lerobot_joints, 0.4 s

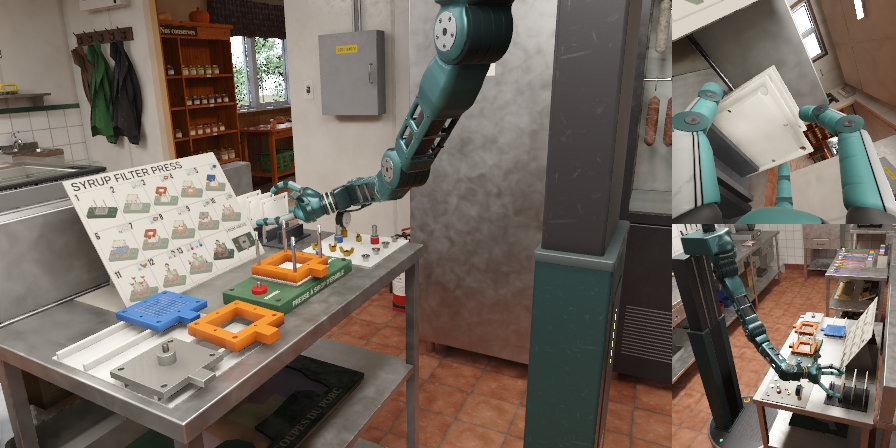R joints 34 35 41 76 -68 -33, 699 -192 104, 100 3 1, 2 -86 50, 115, tips 0 -84 153, 25 14 153, -73 42 153. Torso joints 751. Base. Camera -231 902 435, 53 -80 -27, -84 -54 -4
{"j1.pos": 33.6, "j2.pos": 34.6, "j3.pos": 41.0, "j4.pos": 75.7, "j5.pos": -67.8, "j6.pos": -32.8, "grip.pos": 78, "thumb_x.pos": 0.0, "thumb_y.pos": -84.3, "thumb_z.pos": 152.9, "index_x.pos": 25.1, "index_y.pos": 14.5, "index_z.pos": 153.0, "middle_x.pos": -73.1, "middle_y.pos": 42.2, "middle_z.pos": 152.8, "t1.pos": 751.0, "forward.pos": 0.0, "left.pos": 0.0, "turn_left.pos": 0.0}

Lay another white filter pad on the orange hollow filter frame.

{"j1.pos": 33.6, "j2.pos": 34.7, "j3.pos": 40.8, "j4.pos": 75.7, "j5.pos": -67.8, "j6.pos": -32.9, "grip.pos": 58, "thumb_x.pos": 0.0, "thumb_y.pos": -70.2, "thumb_z.pos": 152.2, "index_x.pos": 15.0, "index_y.pos": 9.1, "index_z.pos": 152.6, "middle_x.pos": -68.2, "middle_y.pos": 39.5, "middle_z.pos": 152.4, "t1.pos": 750.9, "forward.pos": 0.0, "left.pos": 0.0, "turn_left.pos": 0.0}
